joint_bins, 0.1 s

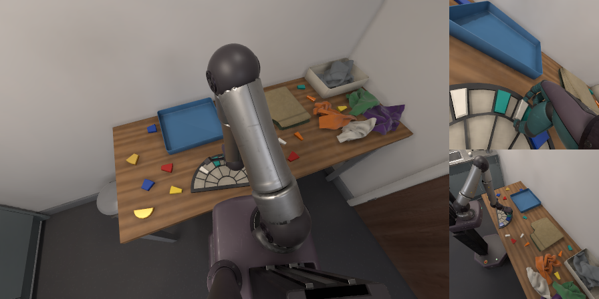R joints -25 49 -3 135 14 -40 7, 398 113 26, 0 1 -100, 100 6 0, 28, tips 15 17 124, 15 75 125, 7 45 63, -10 43 56, -22 41 51. Torso joints 756. Base. Camera 8 151 804, 49 -4 -87, -7 -100 0

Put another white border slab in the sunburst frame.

128 128 128 128 128 128 128 77 128 125 128 128 131 128 128 128 128 128 128 128 128 128 128 128 128 128 128
